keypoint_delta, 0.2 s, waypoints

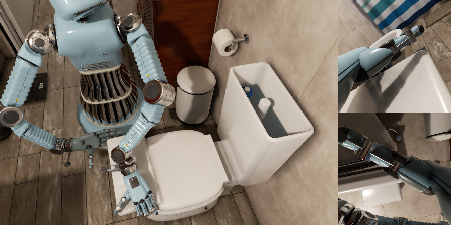R -301 1028 578, 53 -59 -61, 84 24 49, 108, tips 123 35 39, 33 205 85, 5 222 84, -20 206 87, -43 176 76. L -117 1081 329, 3 100 -5, -48 6 88, 0, tips 112 -93 55, 25 -106 128, 6 -110 127, -11 -120 124, -30 -153 106. Camera 1083, 0 80 61, 100 -1 0

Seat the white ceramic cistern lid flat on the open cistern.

R504472497492500501495494498t500500500i490496508m504492513r499500499 L498471501499501502503500495t500500500i500500500m500500500r500509498l502499500
